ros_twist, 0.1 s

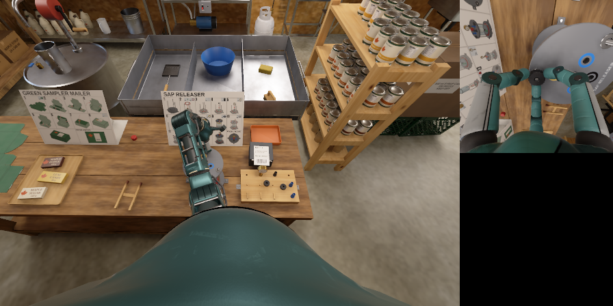R 575 131 202, -1 0 -100, -91 41 1, 26, tips 0 -22 151, 20 11 151, -17 10 151. Base. Head 1 57. Camera 99 2 900, 54 1 -84, 3 -100 0

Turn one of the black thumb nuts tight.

twist: {linear: {x: 0.009, y: 0.006, z: -0.003}, angular: {x: -0.02, y: 0.03, z: 1.71}}
gripper: {position: 0.008}
thumb: {thumb_x: 0.000, thumb_y: 0.056, thumb_z: -0.028}
index: {index_x: -0.070, index_y: -0.040, index_z: -0.050}
middle: {middle_x: 0.070, middle_y: -0.050, middle_z: -0.050}
cmd_vel: {linear: {x: 0.000, y: 0.000}, angular: {z: 0.00}}
head: {pan: 0.00, tilt: 0.00}
